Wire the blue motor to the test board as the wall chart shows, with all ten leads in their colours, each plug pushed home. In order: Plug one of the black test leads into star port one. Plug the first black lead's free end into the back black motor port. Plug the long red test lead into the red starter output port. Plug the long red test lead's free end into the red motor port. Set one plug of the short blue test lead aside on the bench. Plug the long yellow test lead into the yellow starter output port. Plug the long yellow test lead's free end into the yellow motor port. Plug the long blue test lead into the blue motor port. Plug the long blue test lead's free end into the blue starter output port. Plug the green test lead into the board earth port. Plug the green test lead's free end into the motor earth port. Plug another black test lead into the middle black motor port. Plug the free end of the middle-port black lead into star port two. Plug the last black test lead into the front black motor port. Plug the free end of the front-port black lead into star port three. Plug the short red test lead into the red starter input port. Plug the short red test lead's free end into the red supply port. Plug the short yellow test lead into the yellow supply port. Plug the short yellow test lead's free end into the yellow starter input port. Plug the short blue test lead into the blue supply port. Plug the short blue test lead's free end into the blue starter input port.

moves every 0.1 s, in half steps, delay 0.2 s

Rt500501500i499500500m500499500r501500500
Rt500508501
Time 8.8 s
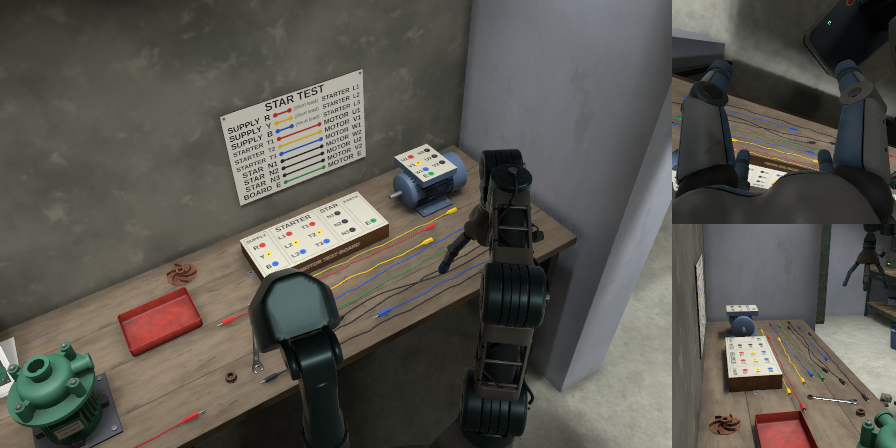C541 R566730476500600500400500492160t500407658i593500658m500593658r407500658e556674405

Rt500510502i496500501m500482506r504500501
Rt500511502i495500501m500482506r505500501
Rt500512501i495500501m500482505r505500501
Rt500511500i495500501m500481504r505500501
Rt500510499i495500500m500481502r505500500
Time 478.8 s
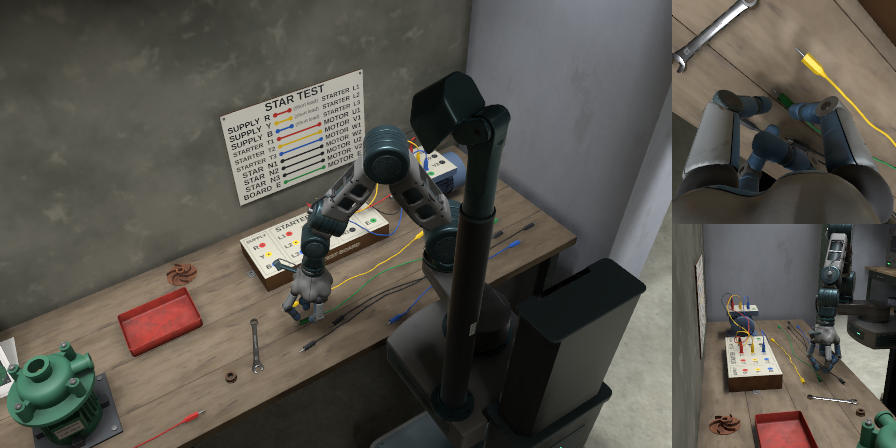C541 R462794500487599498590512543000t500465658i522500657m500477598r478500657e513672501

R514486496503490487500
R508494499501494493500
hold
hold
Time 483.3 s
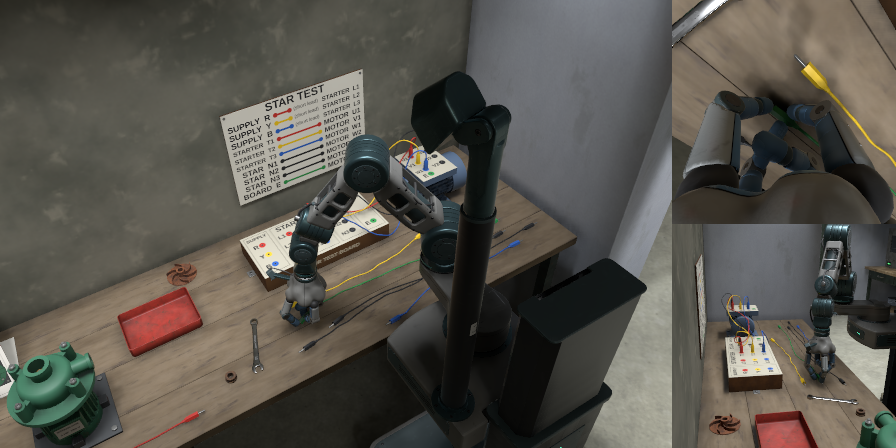C541 R459803503493600497588508546000t500467657i519500660m500477598r494500651e503678503

hold
R502490501
R502472501
R500458500t500498501i495500496
R498458499498500499500t500496502i494500496
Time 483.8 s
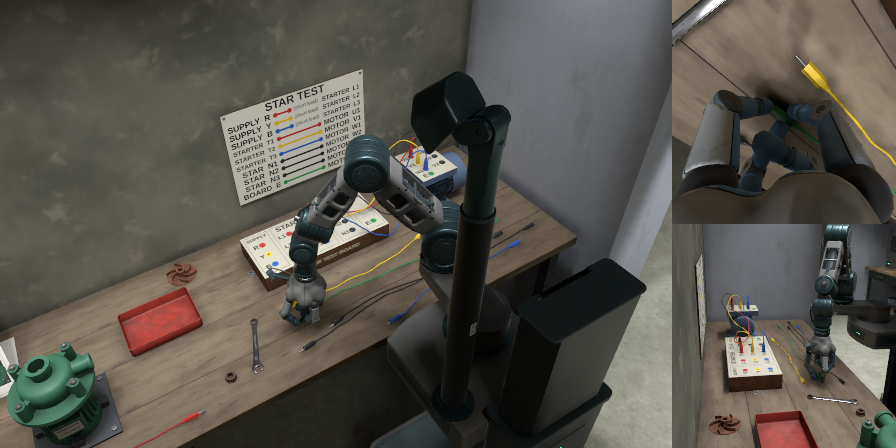C541 R459803503493600497588507546000t500468656i520500660m500477598r495500650e503678503

R498474499t500495502i491500495
Rt500497501i484500493r510500493
R500500500t500501500r510500493
Rt500502499r510500492
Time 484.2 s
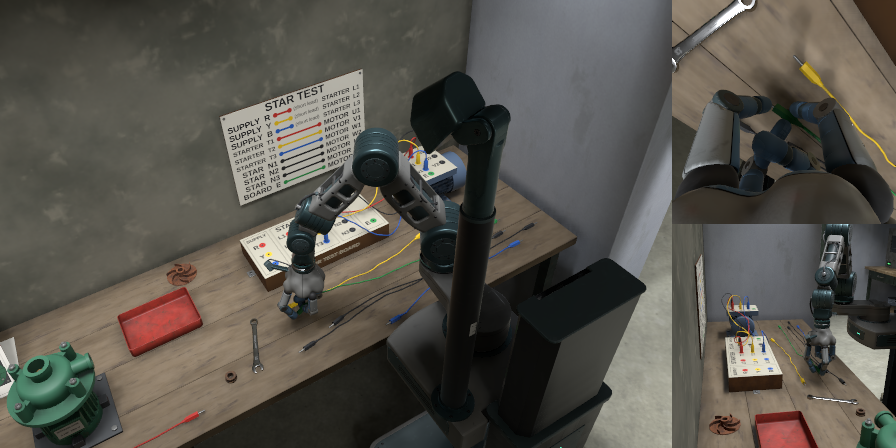C541 R459795503494600496589507546000t500464658i524500660m500477598r500500647e508674503

hold
hold
hold
hold
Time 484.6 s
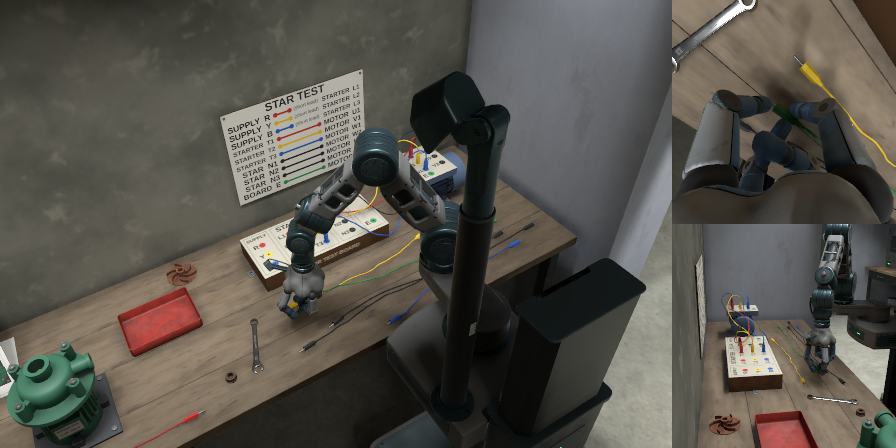C541 R459795503494600496589507546000t500465658i523500660m500477598r501500647e508674503

Rt500507500r507500496
Rt500510503r513500489
Rt500507503
Rr514500488
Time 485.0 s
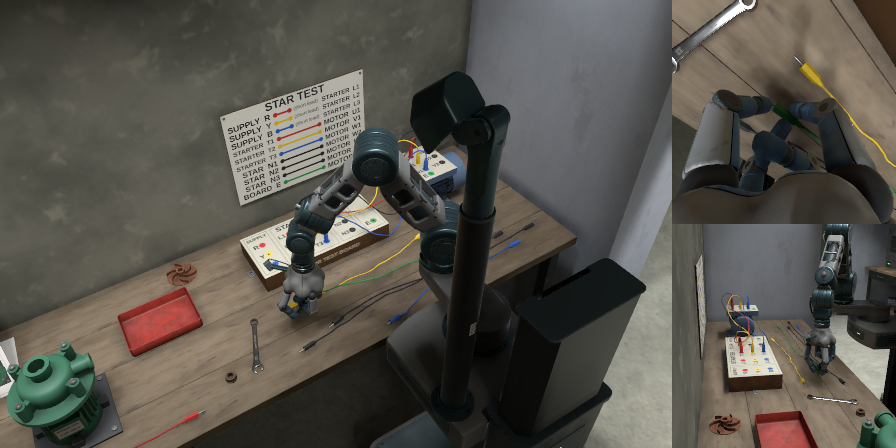C541 R459795503494600496589507546000t500466657i523500660m500477598r500500647e508674503

Rt500500501i483501492r511500491
Ri482501492r508501494
Ri481502492r507501495
hold
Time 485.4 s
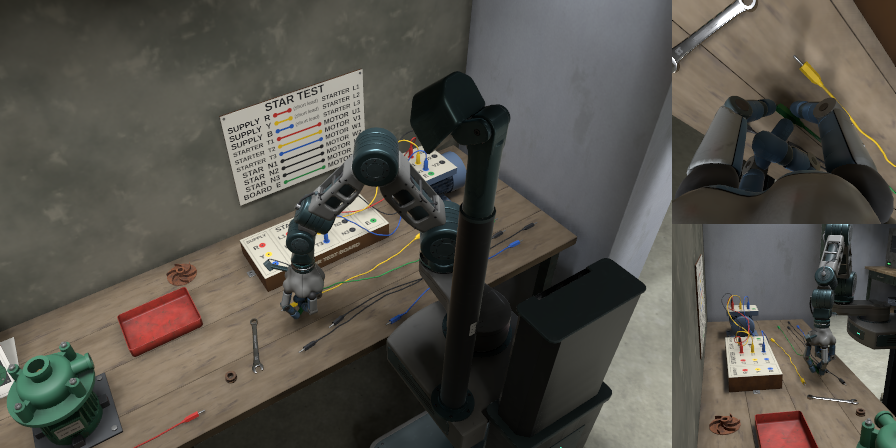C541 R459795503494600496589507546000t500472661i525500661m500477598r504500644e508674503

hold
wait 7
Rt500511496
hold
Rt500516493
